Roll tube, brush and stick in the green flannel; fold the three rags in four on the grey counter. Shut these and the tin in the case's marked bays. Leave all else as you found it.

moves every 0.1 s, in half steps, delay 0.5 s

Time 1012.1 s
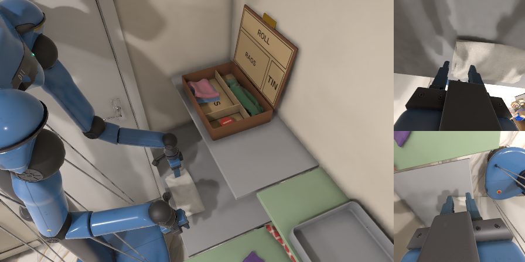C549 R473764351522596515410526466031e381701330 L458792432502600495539495408048e383704434

hold
L500500500
hold
hold
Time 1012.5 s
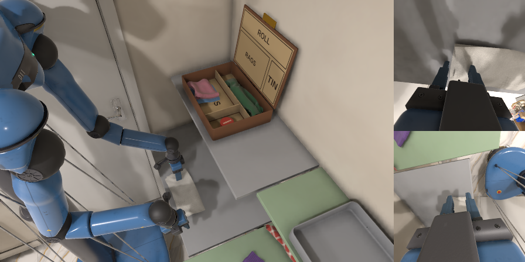C549 R473764351522596515410526466031e381701330 L459798432502600495539495408048e387703434

hold
L500502500
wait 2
L500502500
hold
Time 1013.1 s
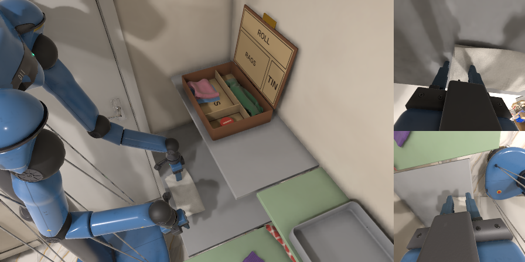C549 R473764351522596515410526466031e381701330 L459799432502600495539495408048e387703434

hold
hold
L500504500
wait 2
L501502498498500499494
L502502494
L503502493498500499487
L504502491
L504502489498500499486
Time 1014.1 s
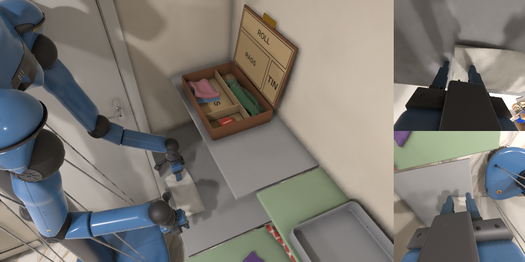C549 R473764351522596515410526466031e381701330 L459799432502600495539495408048e388703434

L504502491
L504502491500502500490
L504502491500502500490
L505502491498500499495
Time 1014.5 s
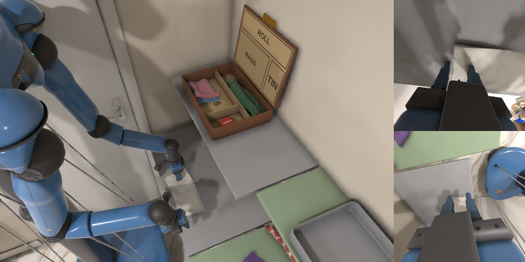C549 R473764351522596515410526466031e381701330 L460799431502600495539495408037e388703434

L503502493
L503502493500500500493
L504502489500500500493
L504504491500500500494
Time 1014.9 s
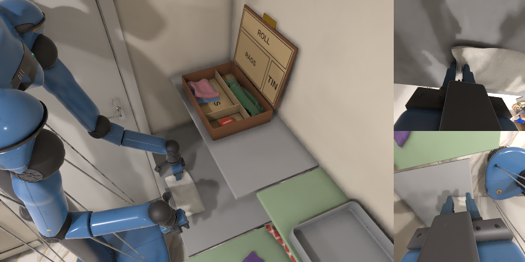C549 R473764351522596515410526466031e381701330 L460799430502600496538495408020e388703434

L500504496500500500494
L498504499500500500494
hold
hold
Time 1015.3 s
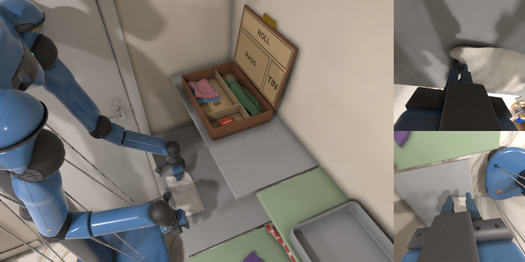C549 R473764351522596515410526466031e381701330 L461799428502600495539494408011e389703434

hold
hold
hold
L501492498
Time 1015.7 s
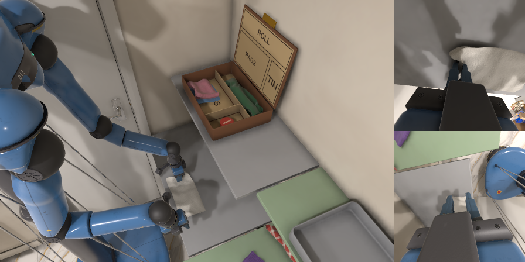C549 R473764351522596515410526466031e381701330 L462799427503600495539494408010e390703433

L500482496501502503500
L501470492
L502460490504504501500
L504454491504506501500
L503454493502508501500
L502454494502512501500
L504456495503514499500
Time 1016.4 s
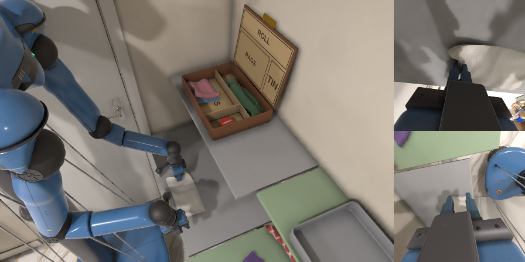C549 R473764351522596515410526466031e381701330 L462797426502600495538495408010e389703433

L506456496503516499500
L503454497504516500500
L503454497504516500500
L503456497503516499500
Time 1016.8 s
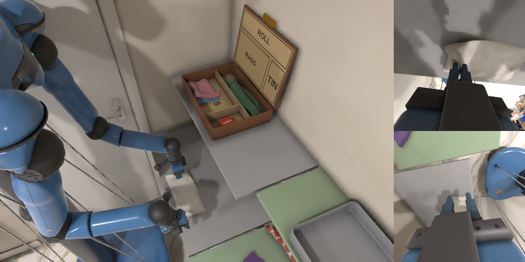C549 R473764351522596515410526466031e381701330 L462787424501600497533497406010e386703433

L505460498503514499500
L504466500503512499500
L502474501502510501500
L500482500500508500500
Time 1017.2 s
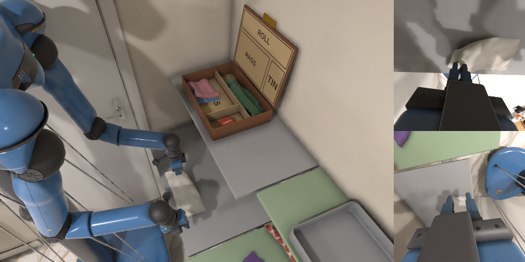C549 R473764351522596515410526466031e381701330 L463776423502600500522499402010e384704433

L502490501
hold
hold
hold
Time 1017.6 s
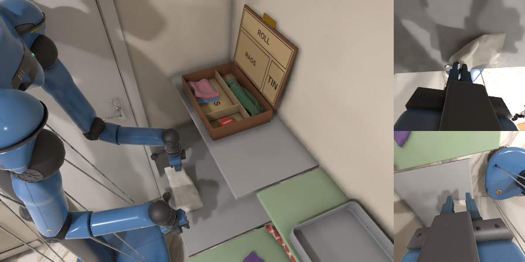C549 R473764351522596515410526466031e381701330 L464768423503600501511501401010e383704432

hold
hold
hold
hold
